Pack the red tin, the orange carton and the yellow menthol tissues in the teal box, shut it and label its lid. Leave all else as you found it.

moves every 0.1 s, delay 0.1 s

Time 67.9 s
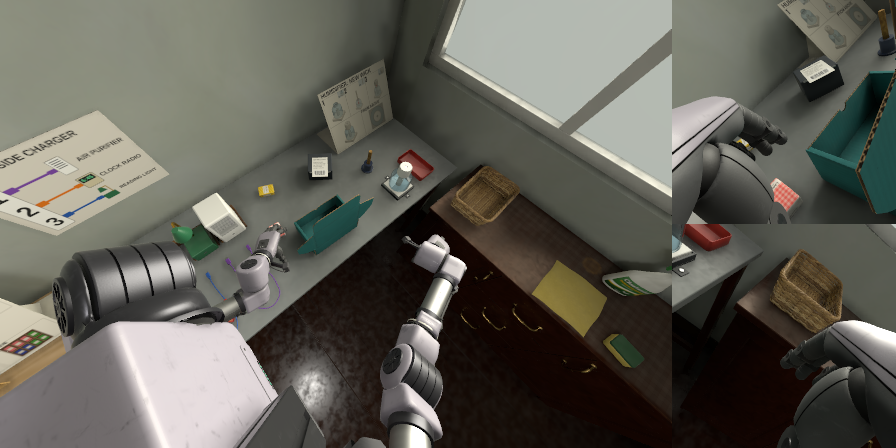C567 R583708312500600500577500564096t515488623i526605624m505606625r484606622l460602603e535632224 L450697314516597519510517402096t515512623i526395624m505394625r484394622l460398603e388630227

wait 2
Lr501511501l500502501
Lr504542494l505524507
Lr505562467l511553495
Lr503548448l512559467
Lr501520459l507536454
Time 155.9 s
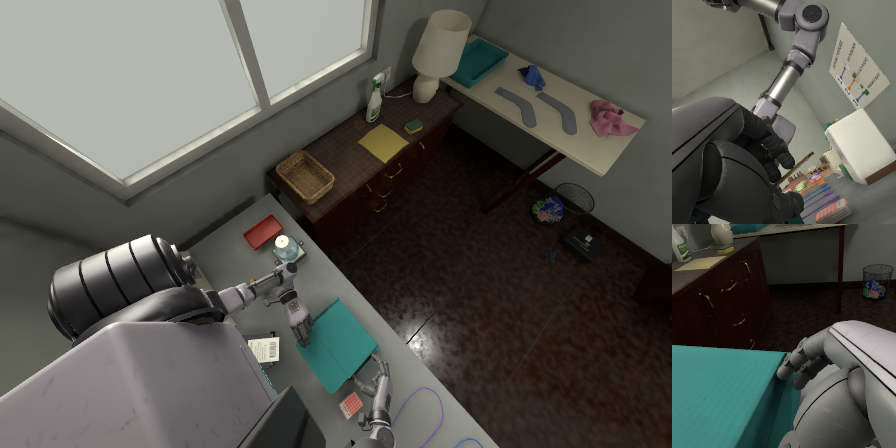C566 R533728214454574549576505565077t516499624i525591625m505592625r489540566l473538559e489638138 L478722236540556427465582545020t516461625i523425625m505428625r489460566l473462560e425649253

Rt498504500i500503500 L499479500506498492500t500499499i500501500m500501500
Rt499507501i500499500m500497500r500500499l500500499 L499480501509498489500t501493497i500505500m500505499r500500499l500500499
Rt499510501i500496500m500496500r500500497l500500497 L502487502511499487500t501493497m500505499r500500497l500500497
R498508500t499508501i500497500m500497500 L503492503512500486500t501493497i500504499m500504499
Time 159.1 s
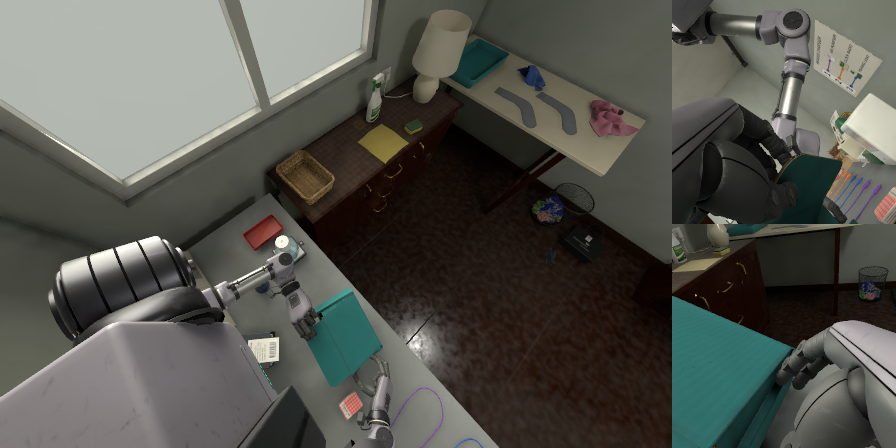C566 R534729214455574550577504563072t515501624i524585626m505593625r489540566l473538560e489638139 L487703244555559441483577561007t515453622i523425625m505437622r488457556l472460551e411643249

Ri500504501 L490497509495500506500t500509501i500499500m500496501r500502505l500501504
Ri500505500 L484498517497499504500t500512501i500498500m500494501r500501505l500501504
Ri501506500 L482498520498498503500t499516501i500496500m500492501r500501505l500501504
Ri501507499 L489496514496494506500t500518501i501492500m500489501r500501505l500501504
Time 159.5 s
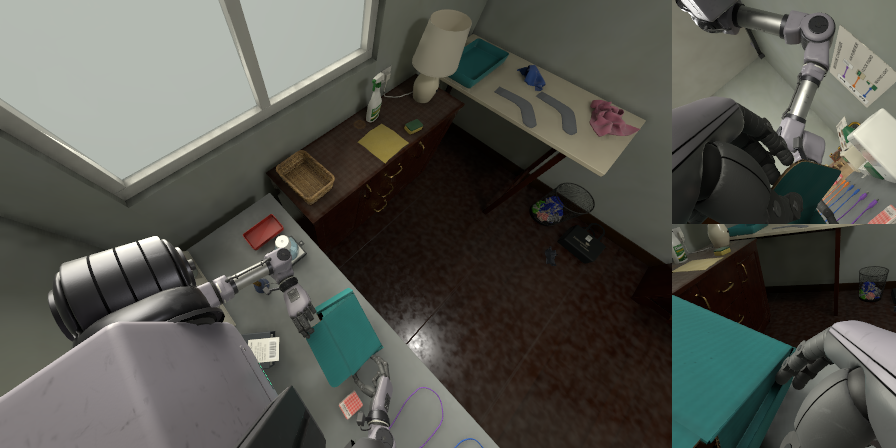C566 R533729214455574550577504563073t515501624i524587626m505593625r489540566l473538560e489638139 L483702247549559436474580554023t515464623i523421625m505430624r488459560l473461554e409642253

Ri500503499 L499492503494490510500t500517501i501490500m500488501
L505491496493488512500t500514501i501489500m500488501r500500502l500500502
L505491497493488512500t500511500i501491500m500491500r500500501
Ri500499500 L505491499492488512500i500496500r500500501l500500501
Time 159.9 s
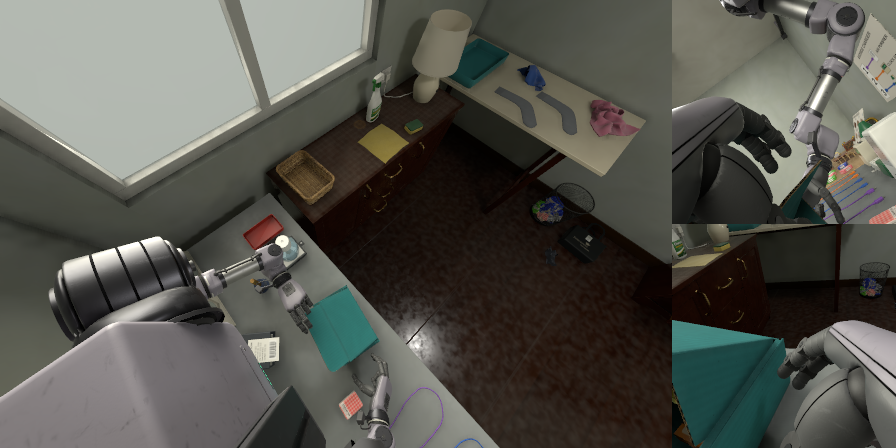C566 R533730214454574549577506563076t515501624i525593625m505593625r489540566l473538560e488639139 L481699250549560437458580544058t515485625i525409625m505415625r489460565l473462558e402639255

L505492499491488512500m500499500
L505492499491488512500i500502500m500502500
L505493499492489512500i500503500m500503500
L505493500492489512500i500503500m500503500
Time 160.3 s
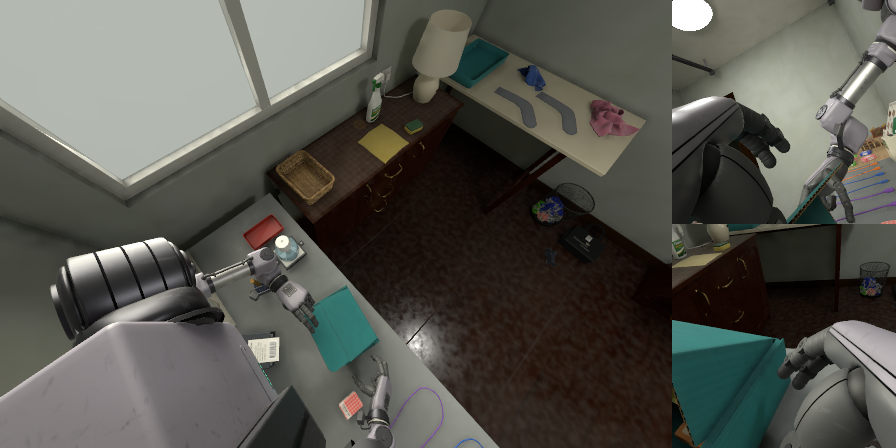C566 R533730214454574549577506563076t515501624i525592625m505593625r489540566l473538560e488639139 L483696249549561437438575525068t515491624i525405625m505412625r489460566l473462559e396635253

L505494500491489513500i500503500
L506495498491489513500
L508495497492489512500i500503500
L509495494492489513500
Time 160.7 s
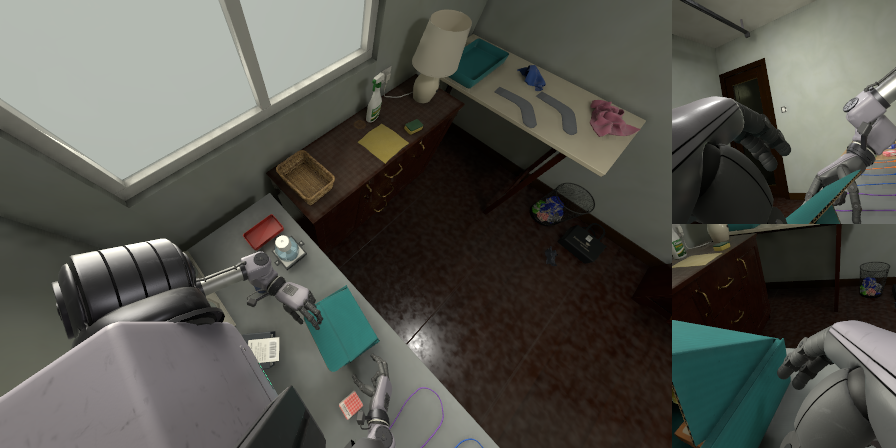C566 R533730214454574549577506563076t515501624i525592625m505593625r489540566l473538560e488639139 L485693249547562437423564506065t515492624i525409625m505414625r489460566l473462559e392631249

L510495492493488513500i500503500
L511495490493487512500i500503500
L510495489493487511500i500503500
L509497491492487511500
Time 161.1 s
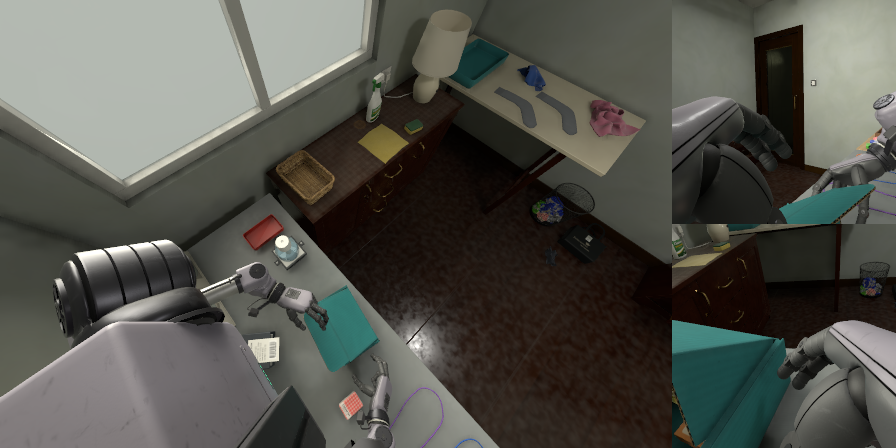C566 R533730214454575549577506563076t515501624i525592625m505593625r489540566l473538560e488639139 L489691246546563438414549485063t515492624i524413625m505414625r489460566l473462559e391628239

L508499493492487511500
L506504493491487511500
L504507494491489510500
L502506496494493506500
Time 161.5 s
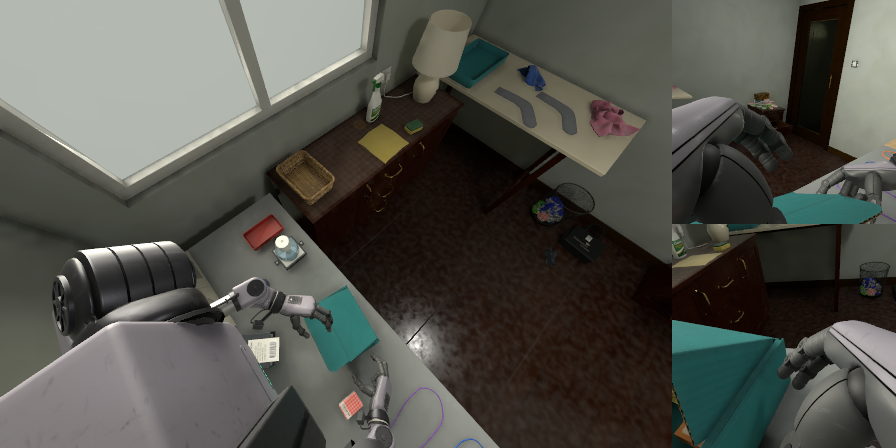C566 R533730214454575549577506563076t515501624i525592625m505593625r489540566l473538560e488639139 L492691243548563438412532464062t515492624i524414625m505414625r489460566l473462559e395625224

L501502499
hold
hold
L503497521496504502500t500502500i500499500m500499500
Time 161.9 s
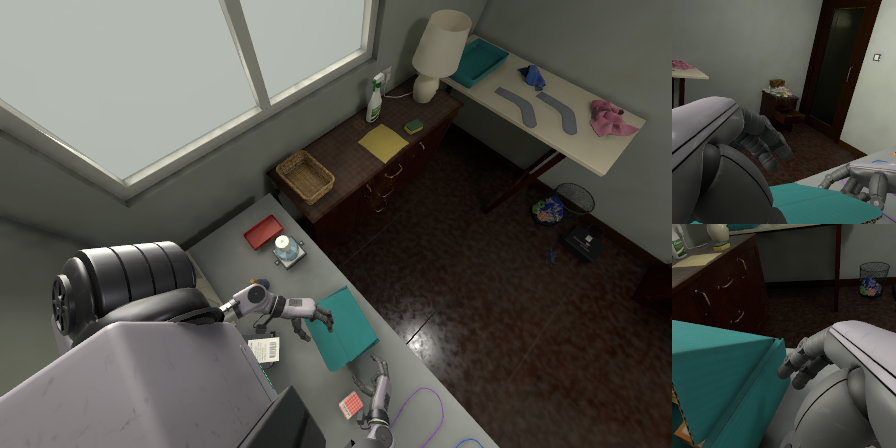C566 R533730214454575549577506563076t515501624i525592625m505593625r489540566l473538560e488639139 L493692242549562438413525457062t515492624i524414625m505414625r489460566l473462559e397625220

L506496541492508503500t500505500i500495500m500495500
L507500551490508505500t500507500i501494500m500493500
L506507546488505508500
L507517542488502511500
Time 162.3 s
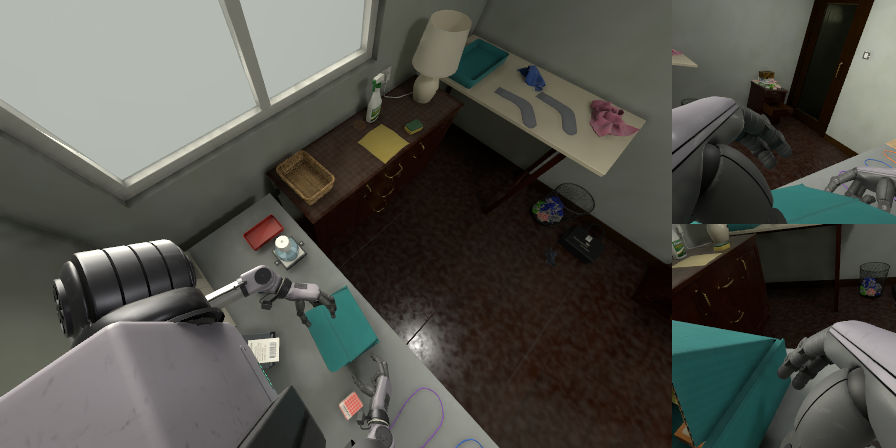C566 R533730214454574549577506563076t515501624i525592625m505593625r489540566l473538560e488639139 L494691255541557429409518462071t515496624i524410625m505410625r489460566l473462559e395632239

L508525542491500511500
L508530539496499510500
L507534537500498509500
L506538532505496508500
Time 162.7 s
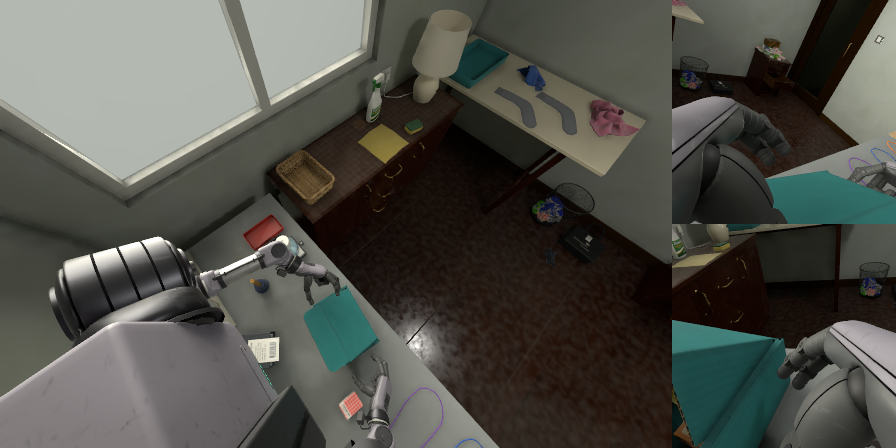C566 R533730214454575549577506563076t515501624i525592625m505593625r489540566l473538560e488639139 L497700272532552421407499462076t515499624i525408625m505407625r489460566l473462559e403639256

R500501500500501500500 L504540526509495506500
R499505502500505500500 L500543516512493506500
R499508505500510500500 L496545507513492507500
R499510507500513500500 L489546495512490507500
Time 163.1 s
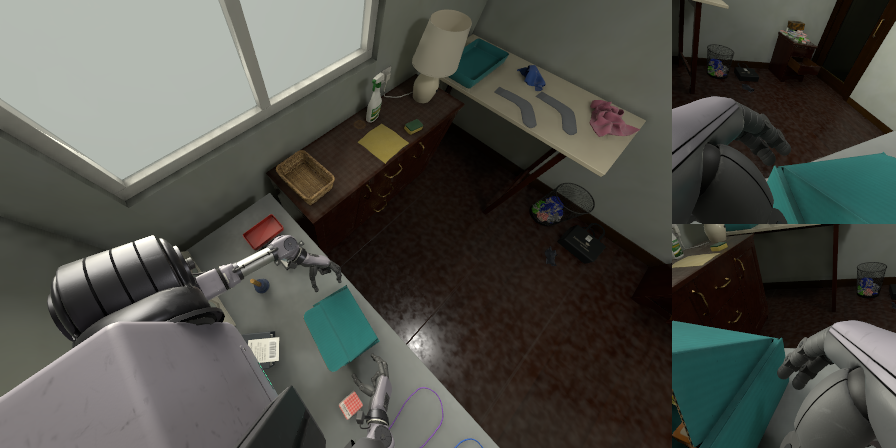C566 R533731214456575550579506561076t515501624i525592625m505593625r489540566l473538560e488639140 L498717284532562428411494456076t515499624i525408625m505407625r489460566l473462559e412644260

R498510508500513500500 L486543486511489507500
R496507509500509500500 L492528482508493505500
R495504509 L502511484504497502500
R496501510 L507502489
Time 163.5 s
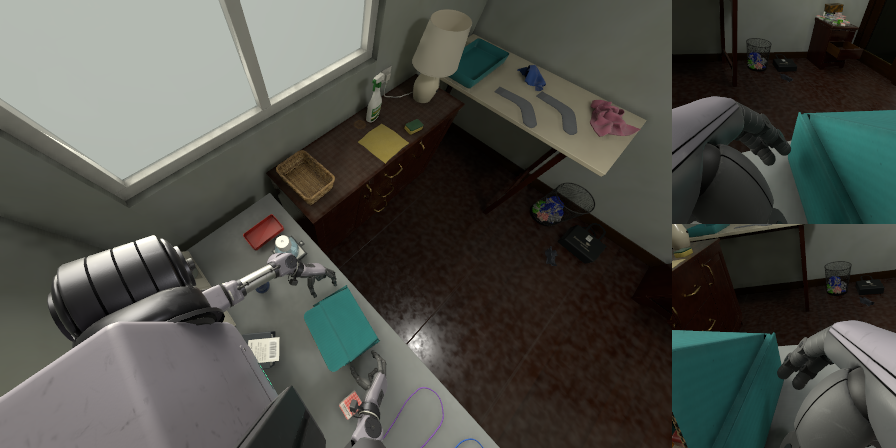C566 R532734217464574556588506548076t515501624i525592625m505593625r489540566l473538560e484639145 L494734280534574442418493444076t515499624i525408625m505407625r489460566l473462559e416645250

R496500508 L505501491
R497500506 L504500493
R498500505 L502500495
R498500503 L502500492499500500500
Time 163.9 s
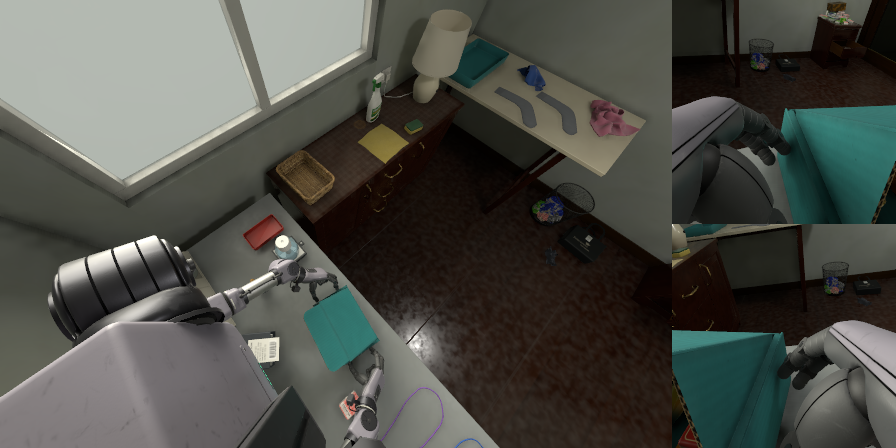C566 R531735220465575557588506547076t515501624i525592625m505593625r489540566l473538560e482639148 L496735277534575443418494443076t515499624i525408625m505407625r489460566l473462559e417646246

R499500501500497501500 L500500489499499499500
R500500498500495501500 L498500485499499499500
R501500496501494500500i500499501 L497500482499498499500i500503501
R502500494501493500500 L496500480499497500500
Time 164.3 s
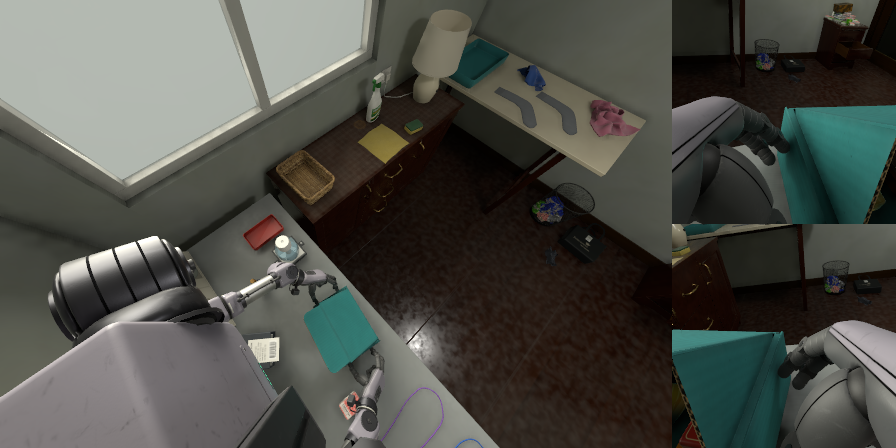C566 R531735219464575556588506548076t515502624i525593625m505593625r489540566l473538560e483639147 L496735275536575445420494440077t515499624i525405625m505407625r489460566l473462559e416645243

R502500493501492501500i500498501 L495500477499496500500i500504501
R502500494500492501500 L495500477499496499500
R502500494500492500500i500497501 L496500478499497499500i500505500
R501500495501493500500 L496500479500497499500
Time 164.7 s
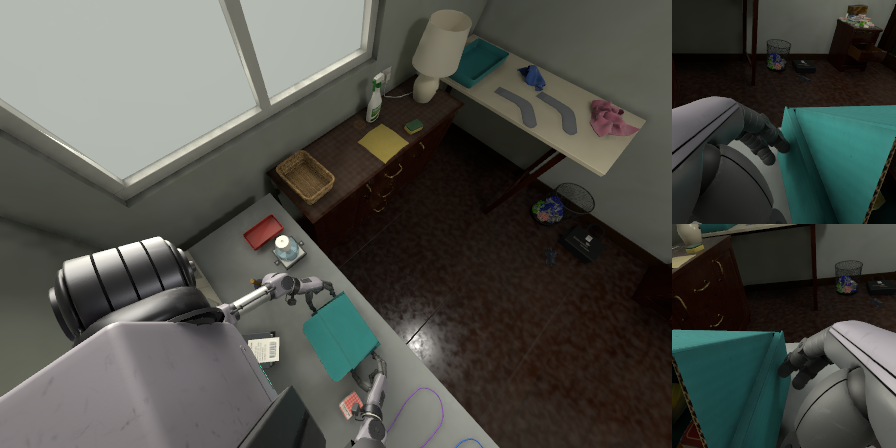C566 R533735215460575553584506554077t515502624i525594625m505593625r489540566l473538560e487639143 L493735268540575448426494434078t515499624i525406625m505407625r489460566l473462559e414642236

R500500495501494501500i500496500 L497500480500498500500i499506500
R499501498500495501500 L498501486499500500500i499505501
R499500501 L501500493
R500499500t502501500 L500499500
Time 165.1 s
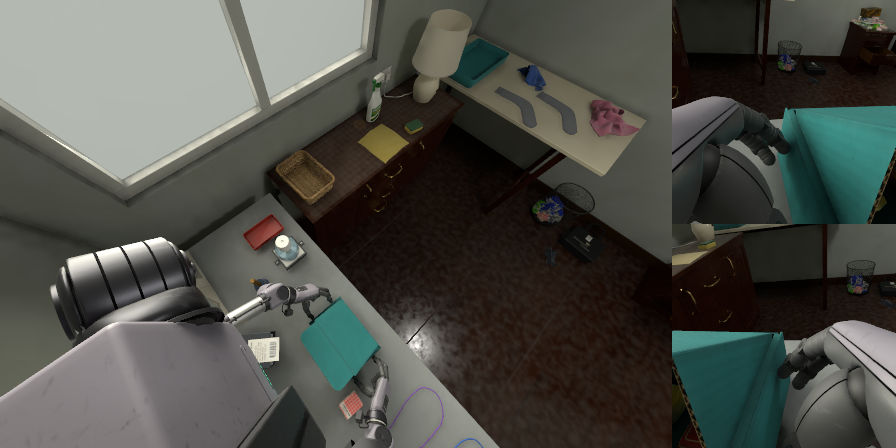C566 R534735212457575550581506559077t514500624i525593625m505593625r489540566l473538560e490640140 L491735262543575450430494429077t515499624i525407625m505407625r489460566l473462559e413640230

R503498496 L496498503
R505496493 L494496506
R506495493i500501500 L494494508i500499500
R503496494t499500500 Li500497499
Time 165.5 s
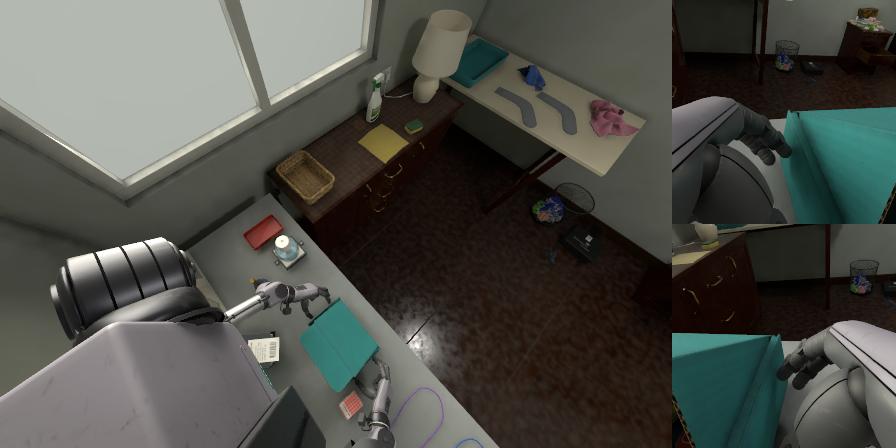C566 R536734211456575550580506560075t516501624i524590626m505593625r489540566l473538560e492639138 L490734263543575449429493430075t515499624i524411626m505407625r489460566l473462559e411639231

Ri500502500 L498498502
Li500498500
L500500500
R501498500 L499499500500501499500t500497500i500503500m500502500
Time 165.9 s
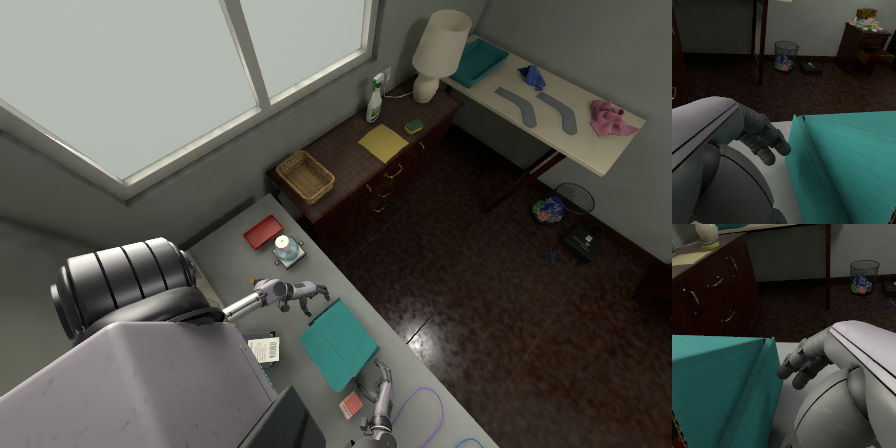C566 R536733209456575550579507561076t515501624i525592626m505593625r489540566l473538560e492639136 L489733265542575449428493431076t515499624i525408625m505407625r489460566l473462559e410639232

R500488501 L491489499500506495500t500493500i499507500m500505500
R497478503500499500500 L482478499499511491500t500491500i499510500m500509500
R492479507 L478473496499514489500t500490500i499510500m500510500
R492487509 L480474493500515488500t500489500i499510500m500511500
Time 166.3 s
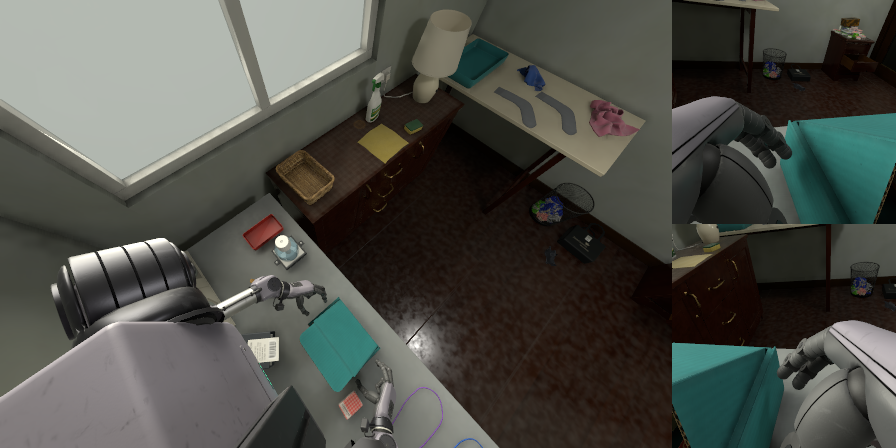C566 R536728210456575549579506561076t515501624i525592626m505593625r489540566l473538560e490637135 L485728264543572445423498437064t515493624i524415625m505413625r489460566l473462559e404637236

R493496510 L483478490501516488500t500489500i500505500m500511500
R493502509 L486481490502515488500t500496500i500505500m500505500
R496504506 L490484490503515487500t500498500i500504500m500504500
R498506502 L492485490503515487500t500501500i500501500m500500501
